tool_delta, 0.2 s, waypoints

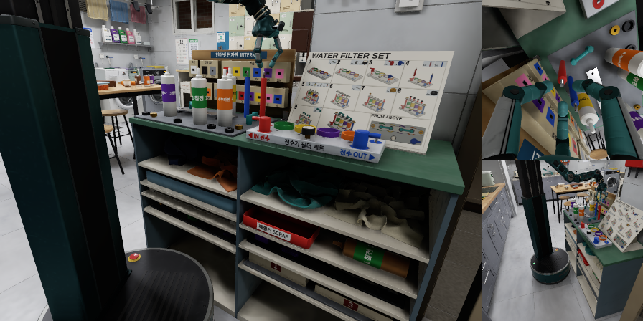R 87 2 1062, 0 100 0, -100 0 0, 38, tips 0 -27 152, 23 14 152, -23 14 152. Base. Camera 983, 1 35 94, 100 -2 0

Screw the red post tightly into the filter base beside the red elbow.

R500500503499500500499t500501500i500500500m500499501
